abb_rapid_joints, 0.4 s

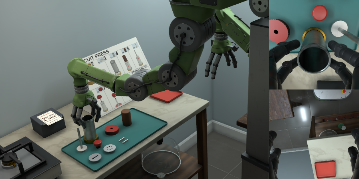R joints 4 -63 88 92 106 164 12, 324 -215 220, 0 0 -100, 0 100 0, 126, tips 18 -74 147, 18 74 147, -18 74 147, -18 -74 147. L joints 17 22 30 48 137 123 33, 581 354 103, 0 0 -100, -6 100 0, 48, tips 19 31 147, 18 -32 147, -18 -32 147, -18 32 147. Torso joints 847. Base. Camera -708 996 947, 73 -51 -45, -61 -78 -10
T_ROB_R: MoveAbsJ [4.3,-62.6,88.4,92.3,106.0,163.7,11.7], vmax, fine, tool0;
T_ROB_R: g_MoveTo 126.1;
T_ROB_R: Set_thumb [18.4,-73.8,146.7];
T_ROB_R: Set_index [18.4,73.6,146.7];
T_ROB_R: Set_middle [-18.4,73.7,146.7];
T_ROB_R: Set_ring [-18.4,-73.6,146.7];
T_ROB_L: MoveAbsJ [17.4,21.5,30.2,47.8,137.1,123.4,32.9], vmax, fine, tool0;
T_ROB_L: g_MoveTo 47.9;
T_ROB_L: Set_thumb [18.7,31.5,146.8];
T_ROB_L: Set_index [18.4,-32.4,146.6];
T_ROB_L: Set_middle [-18.4,-31.8,147.0];
T_ROB_L: Set_ring [-18.4,32.1,146.7];
Set_torso [847.5];
Set_base [0.0,0.0,0.0];

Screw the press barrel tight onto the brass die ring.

T_ROB_L: MoveAbsJ [17.4,21.8,29.2,48.8,136.8,124.0,41.9], vmax, fine, tool0;
T_ROB_L: g_MoveTo 20.5;
T_ROB_L: Set_thumb [18.7,8.6,139.8];
T_ROB_L: Set_index [18.4,-2.2,137.2];
T_ROB_L: Set_middle [-18.4,-0.6,136.4];
T_ROB_L: Set_ring [-18.4,1.9,137.2];
Set_base [-0.1,0.1,0.0];
